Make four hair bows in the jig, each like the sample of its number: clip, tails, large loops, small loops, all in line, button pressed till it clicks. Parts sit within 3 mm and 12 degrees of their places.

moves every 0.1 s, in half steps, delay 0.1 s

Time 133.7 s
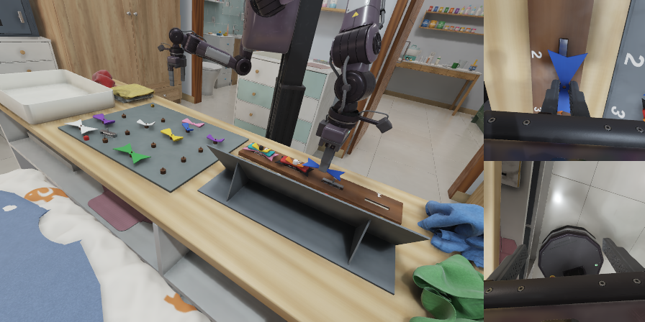C531 R426582560500600500523500597110e507556589 L567579378500600501444500417014e571452430

L535504487
L517500496
L506498501
hold
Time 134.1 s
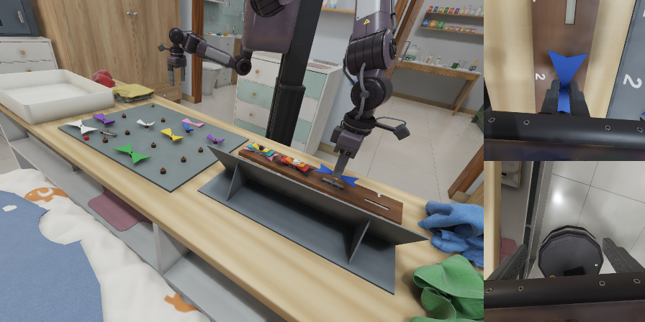C531 R426582560500600500523500597110e507556589 L573580376500600500444500417014e570453428

hold
L501506502500498500500
L500514500
L500514500500498500500
L501512502
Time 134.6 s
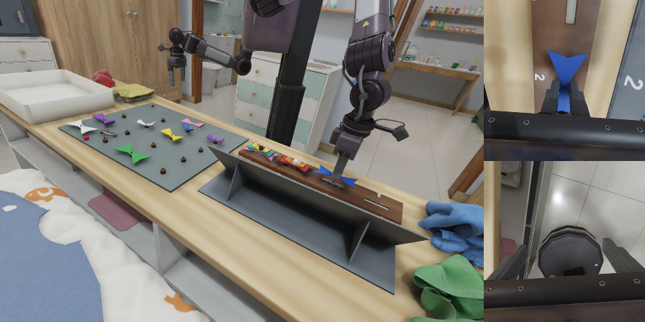C531 R426582560500600500523500597110e507556589 L573581376500600500444500417014e570455428

L500512504
L501512502
L501510502
L501508502
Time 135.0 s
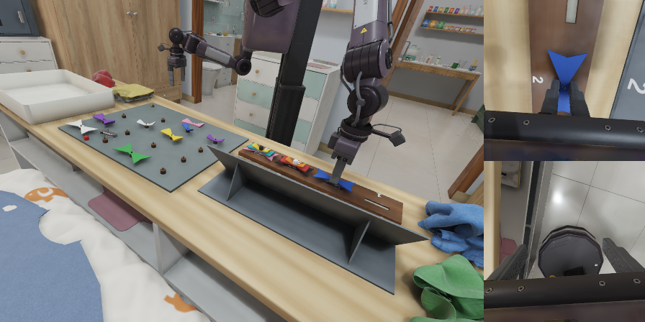C531 R426582560500600500523500597110e507556589 L573584376500600500445500417014e570457427

L501504502
hold
hold
L501500502498500501511
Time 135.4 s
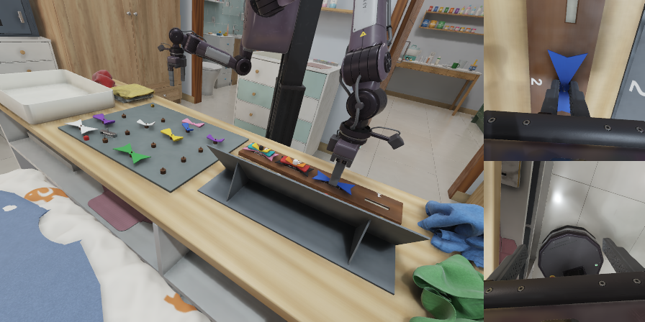C531 R426582560500600500523500597110e507556589 L573586376500600500445500417014e570458426

hold
hold
hold
hold
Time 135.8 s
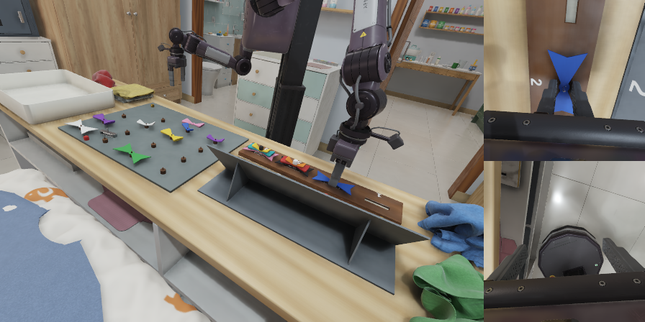C531 R426582560500600500523500597110e507556589 L573586376500600500445500417025e570458426

hold
L501494502
L501480502
L498466504
L475458513
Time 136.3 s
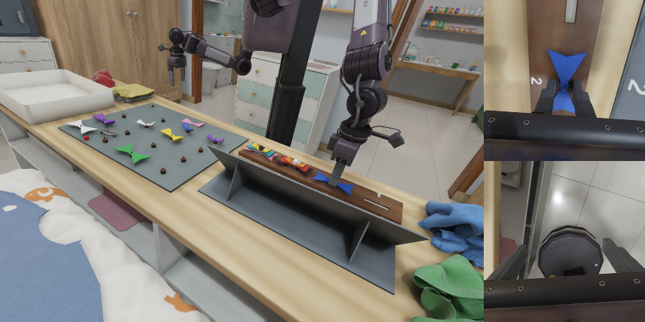C531 R426582560500600500523500597110e507556589 L573584375500600500445500417025e570457427

L447456524500502500500e483456511
L423472535500504500500e475460502
L405492541500506500500
L398500541
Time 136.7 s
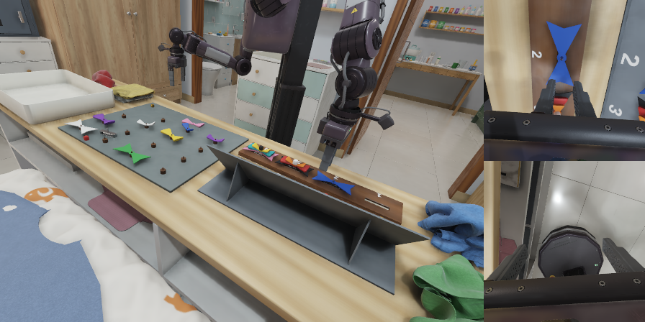C531 R426582560500600500523500597110e507556589 L562576380500600499444500417025e567448429

L399500543501504502500
L399500543501506502500
L400498544500506500500
L401498542500504500500
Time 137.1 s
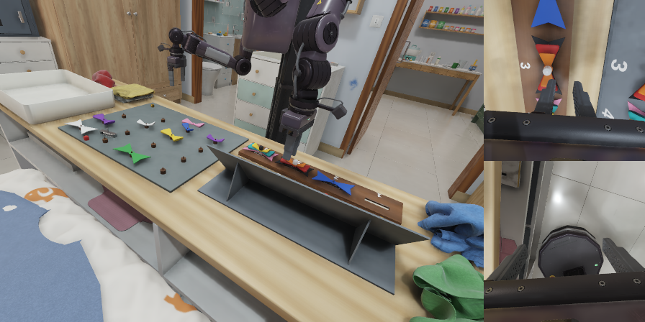C531 R426582560500600500523500597110e507556589 L539577389500600500440500420025e564446428

L401500542500504500500
L399500543500504500500e477526467
L399498543501504502500e474530467
L399498543501506502500e462532463
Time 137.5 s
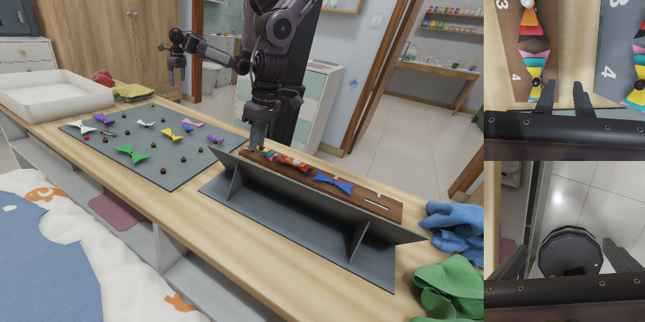C531 R426582560500600500523500597110e507555589 L517577398501600499438500422025e559449422

L402500543e457540459
L399498543500504500500e452546457
L399498543500506500500e443550458
L399498543500506500500e435556461
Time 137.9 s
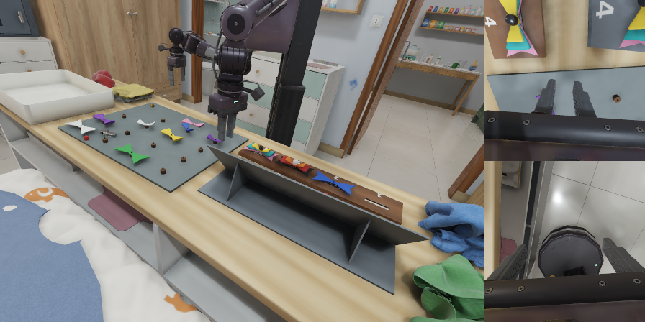C531 R426582560500600500523500597110e507555589 L494576407500600500435500424025e550458413

L399498543500504500500
L401498542500504500500
L404500542500504500500
L411500540
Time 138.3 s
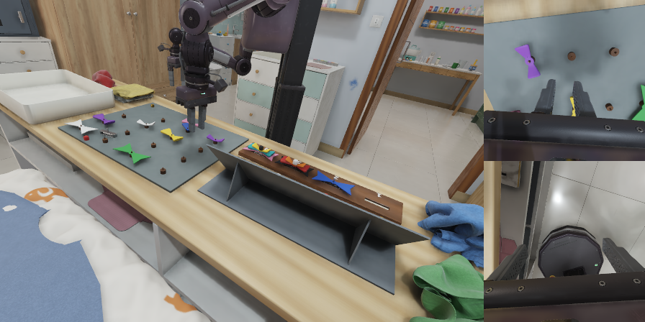C531 R426582560500600500523500597110e507556589 L474576415500600500433500426025e535470406

L424498534
L447496524
L469498515
L488498508
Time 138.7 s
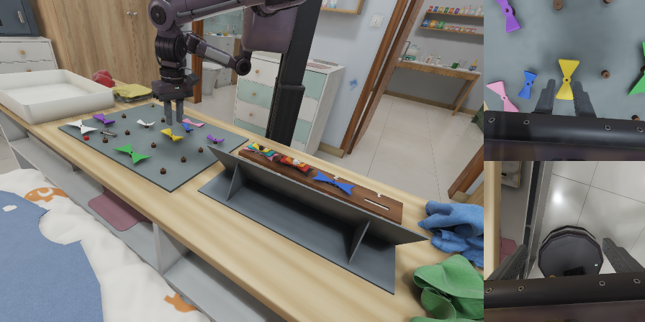C531 R426582560500600500523500597110e507556589 L455576423500600500432500427025e521482404

hold
hold
hold
L503516501500502500500
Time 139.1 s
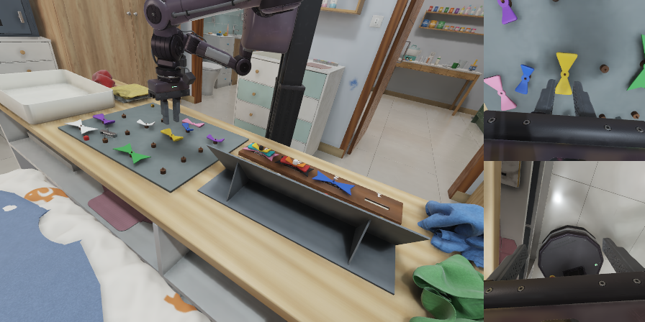C531 R426582560500600500523500597110e507556589 L453576423500600500432500427025e519483404

L502534499
L500546500
L501546502
L504534502
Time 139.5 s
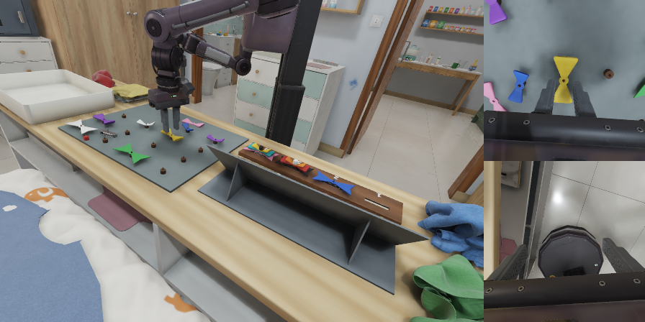C531 R426582560500600500523500597110e507556589 L453585423501600500431501428025e517485404

L503520501
hold
L501500502
L501498502498500501492
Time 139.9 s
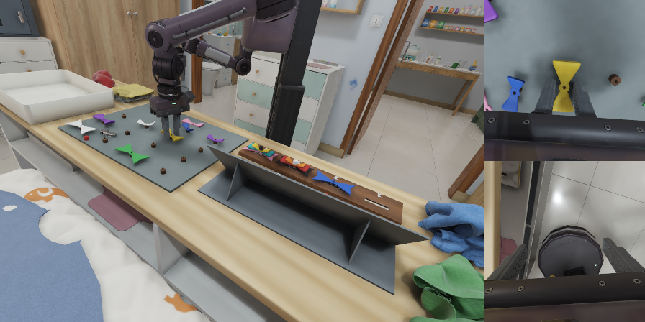C531 R426582560500600500523500597110e507556589 L453589423501600500431500428025e516487404

hold
L502498503500500500491
hold
L501498502501500502492
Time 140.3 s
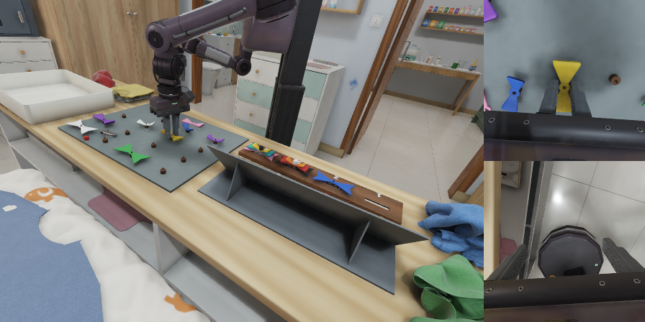C531 R426582560500600500523500597110e507556589 L453589423500600500431500428016e516487404

hold
hold
hold
L501486502500500500494
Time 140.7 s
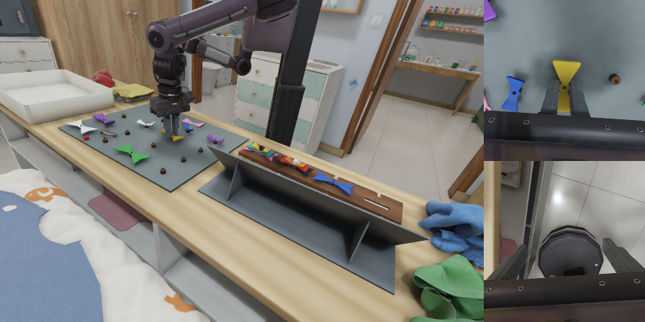C531 R426582560500600500523500597110e507556589 L453589423500600500431500428014e516486404

L503470501
L511446498
L525432494
L555452482499498498500
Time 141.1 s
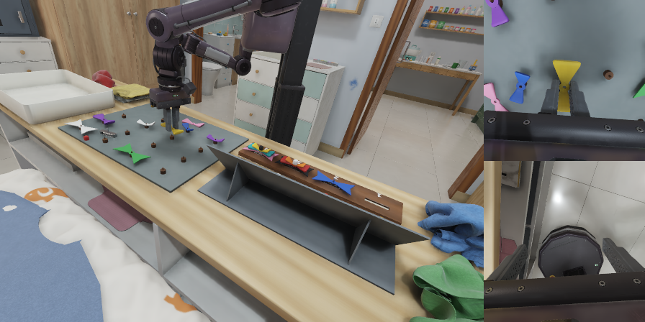C531 R426582560500600500523500597110e507556589 L453583423500600500431500428014e519484404

L584482468499496498500
L598498464500496500500e577440513
L601498462501496502500e575442521
L600498463501496502500e569442527
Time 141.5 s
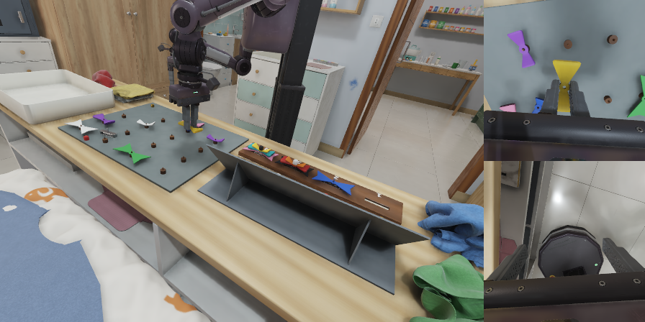C531 R426582560500600500523500597110e507556589 L472577416500600500433500426014e533471405

L600498463500496500500e563444531
L600498463500496500500e558450535
L600498463500496500500
L600498463500494500500
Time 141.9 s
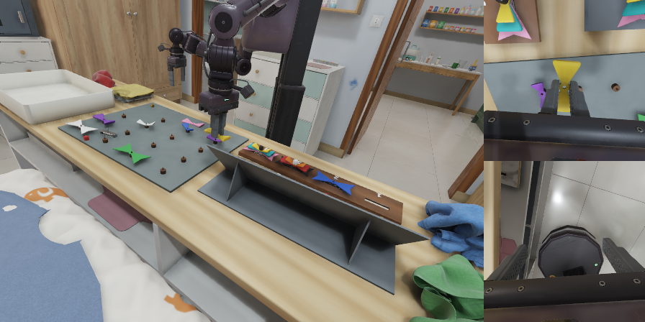C531 R426582560500600500523500597110e507556589 L494577407500600500435500424014e548459412

L600498463
L600498463500496500500
L600498463500496500500e532476532
L598498461500496500500e528482529
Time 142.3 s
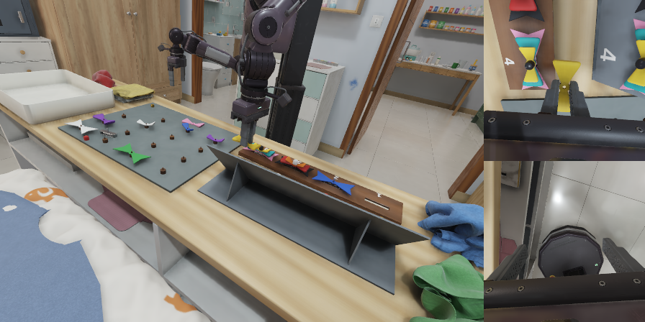C531 R426582560500600500523500597110e507556589 L513577400500600500438500422014e557450420

L597498462497494499500e523486525
L598498464
L598498464500496500500
L600498463500496500500
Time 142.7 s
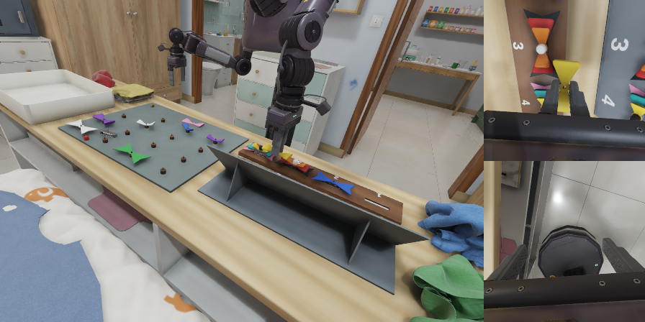C531 R426582560500600500523500597110e507556589 L537577390500600500440500420014e562446426

L600500463500496500500
L600504463500496500500
L595510463500496500500
L585514470
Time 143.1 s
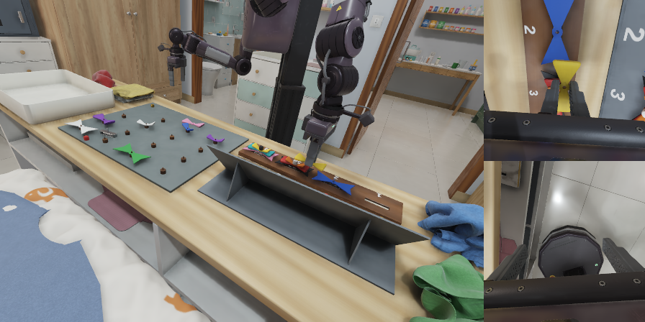C531 R426582560500600500523500597110e507556589 L558577381500600500443500418014e565446428

L571514474499498498500e512528492
L550508482
L531502490
L515498498
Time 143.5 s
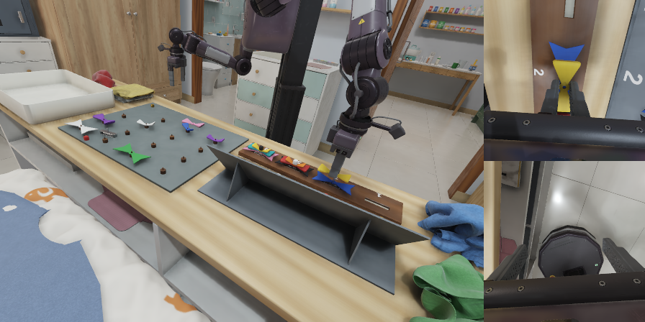C531 R426582560500600500523500597110e507555589 L571580376500600500444500417014e567451427

L506498501
hold
hold
L501506502
L501512502
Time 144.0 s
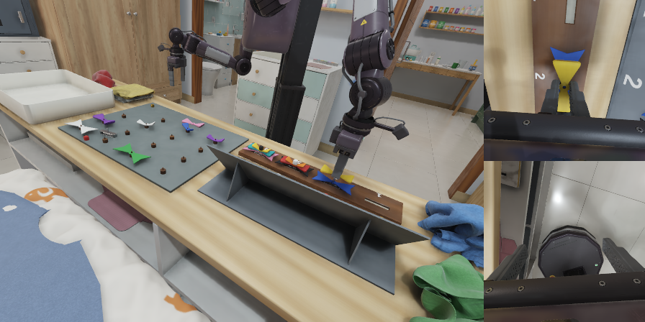C531 R426582560500600500523500597110e507555589 L573580376501600500444500417014e567452426

L501512502
L501510502
L501510502
L501510502
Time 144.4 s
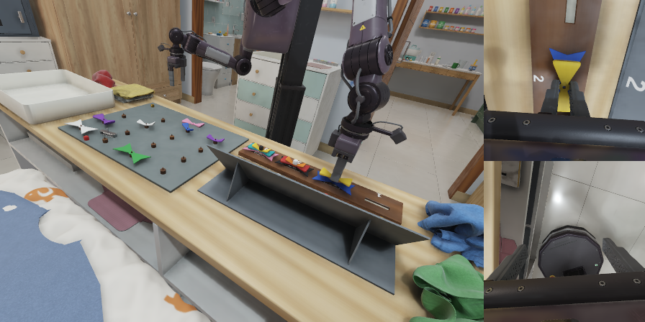C531 R426582560500600500523500597110e507555589 L573583376501600500444500417014e567454425

L501508502
L501506502
L501504502
hold
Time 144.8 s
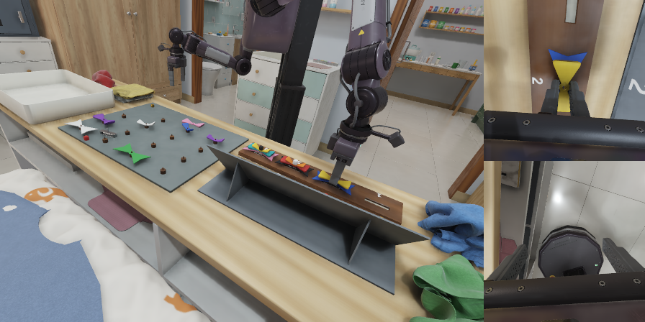C531 R426582560500600500523500597110e507555589 L573585376501600500444500417014e567455425

hold
hold
L501498502498500501511
hold
hold
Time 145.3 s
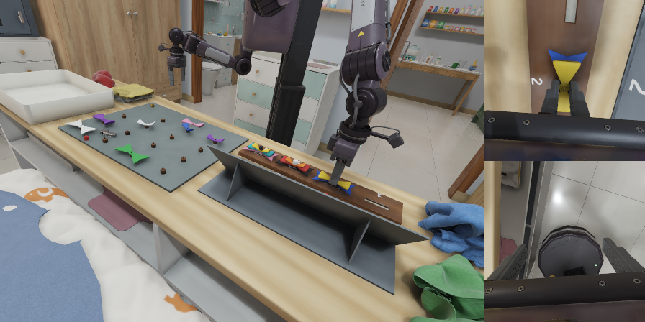C531 R426582560500600500523500597110e507555589 L573585376500600500444500417014e567456425

hold
hold
hold
L501490502
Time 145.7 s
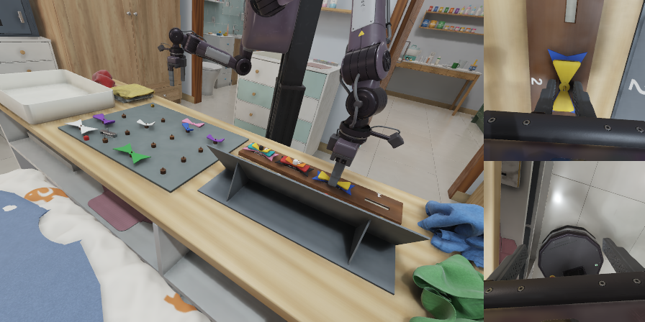C531 R426582560500600500523500597110e507555589 L573585376500600499444500417025e567456425

L501476502
L488462508
L464456518501496502500
L437466531501494502500
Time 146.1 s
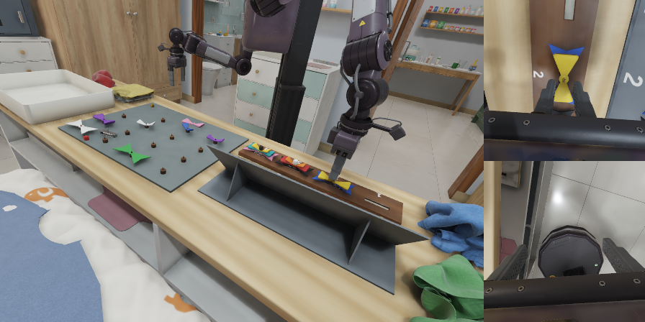C531 R426582560500600500523500597110e507555589 L570580377500600499444499417025e567452427

L418482538500492500500e483474504
L406496543500490500500e472478494
L402500543500490500500e477488491
L402500543500490500500
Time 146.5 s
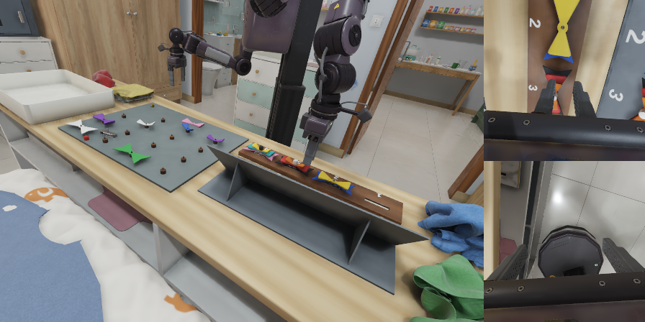C531 R426582560500600500523500597110e507556589 L554576384500600499449500414025e564445428

L405498544501490502500
L405500544501490502500
L404500542500490500500
L404498542500490500500
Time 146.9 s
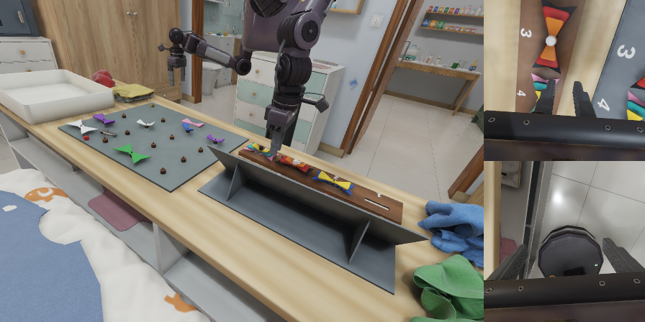C531 R426582560500600500523500597110e507556589 L530577394500600500457500410025e561445426

L404498542501490502500
L405500544501490502500e480534468
L405500544500490500500
L404498542500490500500
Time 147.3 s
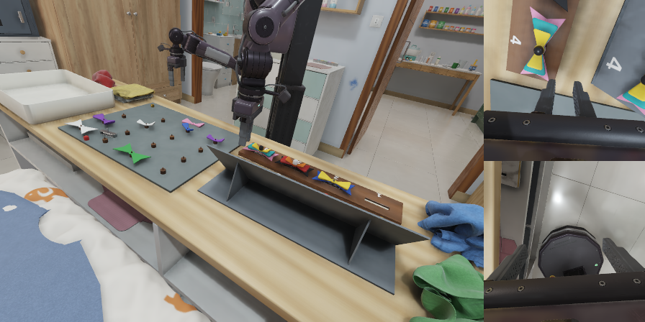C531 R426582560500600500523500597110e507556589 L509577403500600500464500407025e557450420

L404498542500490500500
L405498544500490500500
L406498546500490500500
L406500546500490500500
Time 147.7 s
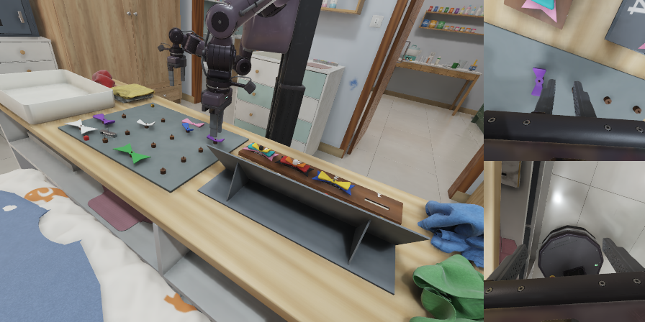C531 R426582560500600500523500597110e507556589 L487576412500600500472500404025e547459411

L406500546500490500500
L406498546500490500500
L406498546500490500500
L406498546500490500500
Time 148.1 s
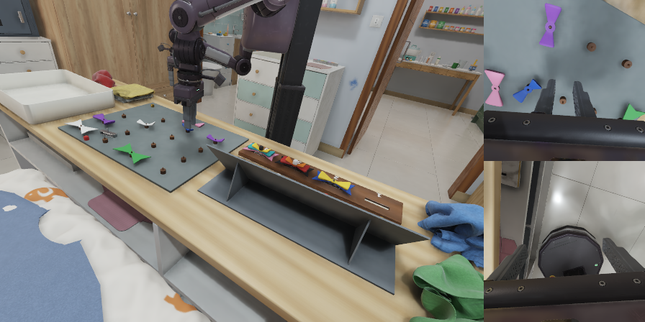C531 R426582560500600500523500597110e507556589 L466577422501600500479500402025e531473405

L406498546498490501500
L406498546498490501500
L406498546500490500500e405554518
L411498543e406534524
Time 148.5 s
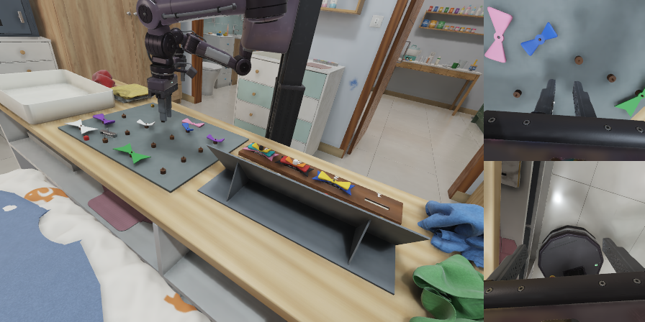C531 R426582560500600500523500597110e507556589 L444577431500600500487500401025e512488404

L422498538499498503500e419518525
L443498529e440508521
L462498519e454500517
L480498510500500500500
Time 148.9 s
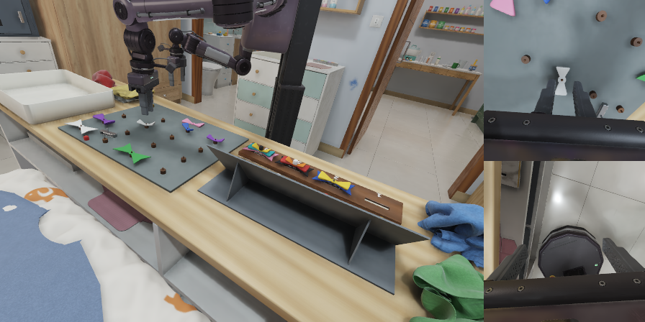C531 R426582560500600500523500597110e507556589 L428577438500600500489500401025e495493409

hold
hold
hold
hold
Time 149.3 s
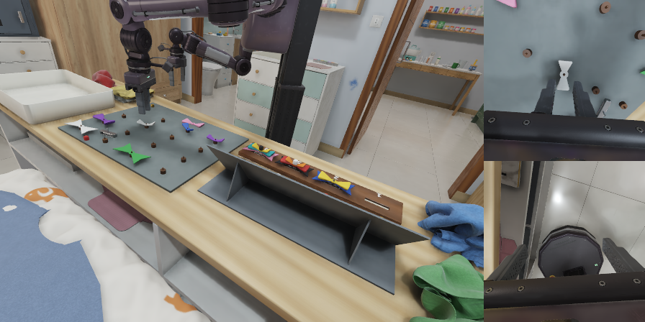C531 R426582560500600500523500597110e507556589 L427577439500600500489500401025e492493411

L502514503
L502532503e489500505
L503544501
L501546502
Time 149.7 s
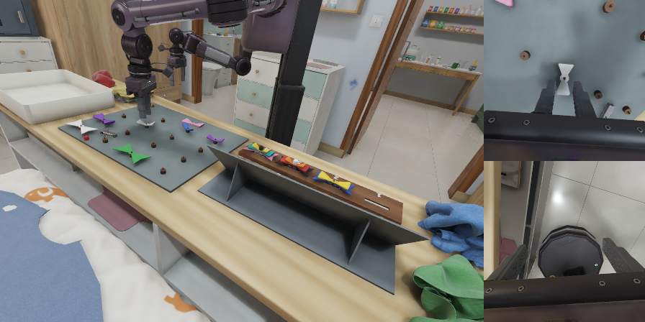C531 R426582560500600500523500597110e507556589 L427582439500600500489500401025e491493411

L504536502
L503520501
L503508501
hold
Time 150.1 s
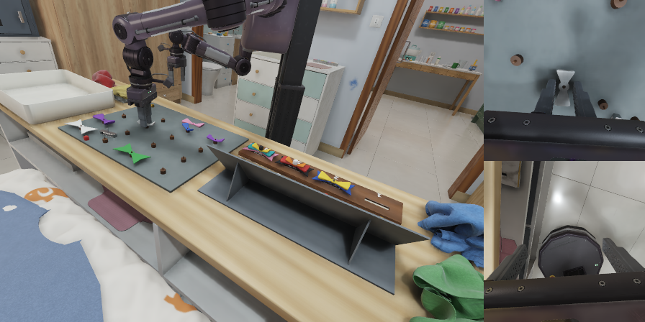C531 R426582560500600500523500597110e507556589 L427589439500600500489500401025e490495412

hold
L501496502498500501491
hold
L501498502500500500500
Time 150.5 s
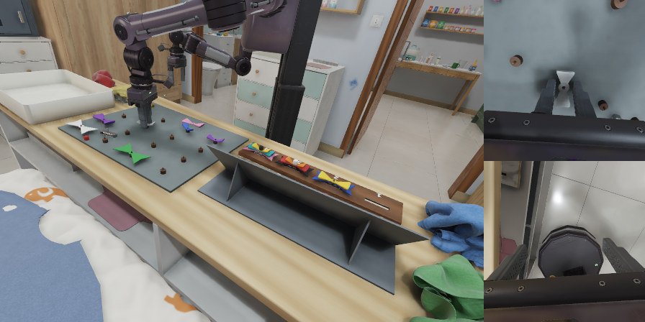C531 R426582560500600500523500597110e507556589 L427589439500600500489500401025e490495412

hold
hold
L502498503500500500493
hold
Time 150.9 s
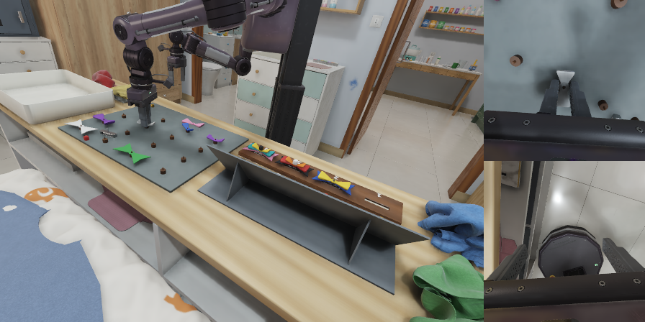C531 R426582560500600500523500597110e507556589 L427589439500600500489500401016e490495412

hold
hold
L503498501500500500494
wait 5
L503496501
hold
hold
hold
L501484502
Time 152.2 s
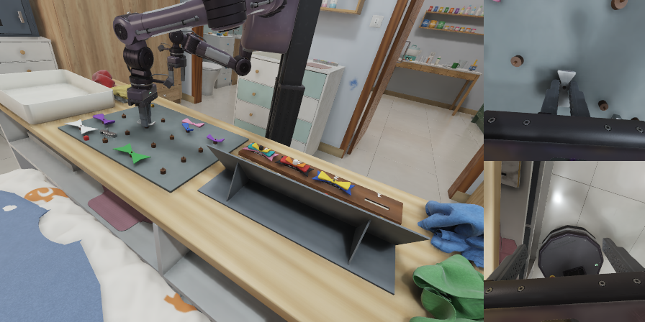C531 R426582560500600500523500597110e507556589 L427589439500600500489500401014e490495412

L503468501
L512446497
L530434491500504500500
L559454477500506500500
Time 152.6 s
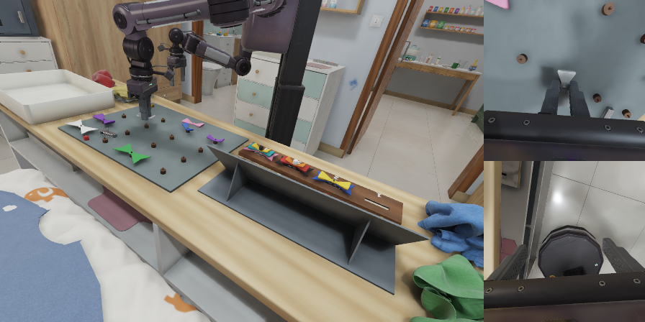C531 R426582560500600500523500597110e507556589 L429580438500600500489500401014e492493410

L586484464500508500500
L601498457500510500500
L602498456500510500500
L601498457500510500500
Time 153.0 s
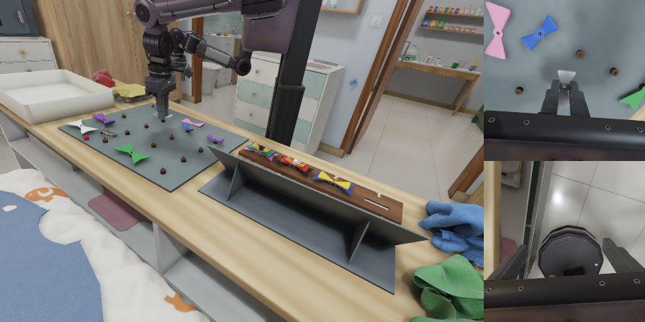C531 R426582560500600500523500597110e507556589 L447576430500600500482500402014e510487405

L599498458500510500500
L601498457500508500500
L601498457500508500500
L600498456502510499500e588460522
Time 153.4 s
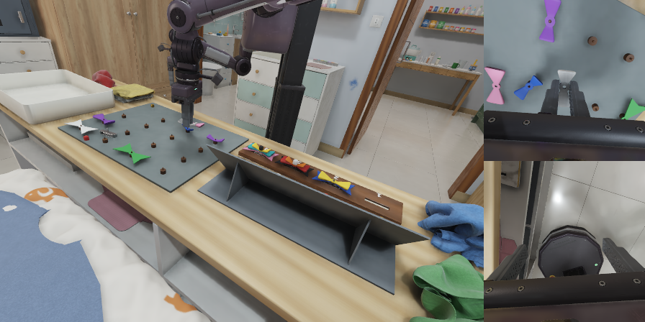C531 R426582560500600500523500597110e507556589 L469576420500600500475499403014e532477404

L600500456502510499500e585464529
L601500457500510500500e579460535
L604498458499510498500e572458539
L602496459498508501500e567460545
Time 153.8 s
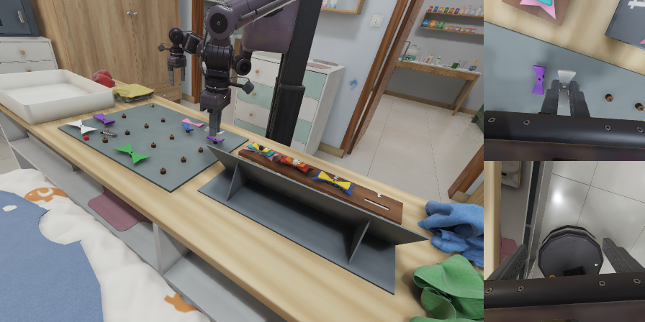C531 R426582560500600500523500597110e507556589 L491577410500600500468500405014e551468411

L600498460498508501500e558462546
L602498459500510500500e547466544
L602498459500510500500e541470542
L602498459500510500500
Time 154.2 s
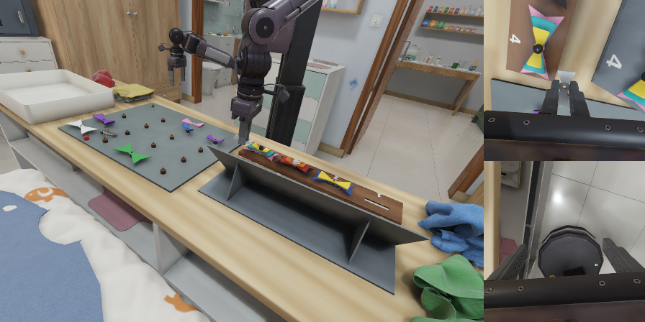C531 R426582560500600500523500597110e507556589 L513576401500600500461500408014e564459421

L602498459499510498500
L600498460499508498500
L600500460500508500500e496466517
L602500459498510501500e472456501
